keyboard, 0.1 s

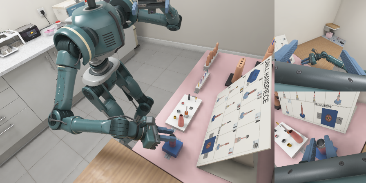R 40 569 354, 84 53 11, 13 -1 -99, 22. L 16 197 653, -13 7 -99, -99 -6 13, 110. Base. Camera 1471, -11 67 74, 99 16 0

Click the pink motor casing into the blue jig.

R> f6 x22
